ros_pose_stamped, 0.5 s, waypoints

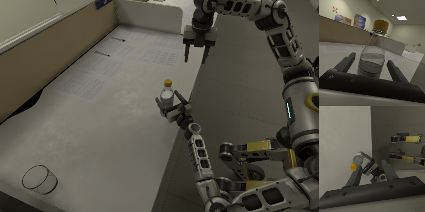R 480 -75 1061, 0 -1 -100, -98 -19 0, 56. L 569 -21 872, 75 -66 9, -66 -75 1, 92. Camera 420 523 1442, 21 -63 -75, -94 -34 1
right_pose: {position: {x: 0.4801, y: -0.0745, z: 1.0609}, orientation: {x: 0.772, y: -0.635, z: 0.004, w: 0.005}}
right_gripper: {position: 0.0564}
left_pose: {position: {x: 0.5691, y: -0.0208, z: 0.8719}, orientation: {x: 0.631, y: -0.235, z: 0.690, w: 0.265}}
left_gripper: {position: 0.0919}

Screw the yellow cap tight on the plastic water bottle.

right_pose: {position: {x: 0.4801, y: -0.0746, z: 1.0610}, orientation: {x: 0.772, y: -0.636, z: 0.004, w: 0.005}}
left_pose: {position: {x: 0.5093, y: 0.0322, z: 0.8749}, orientation: {x: 0.631, y: -0.235, z: 0.690, w: 0.265}}
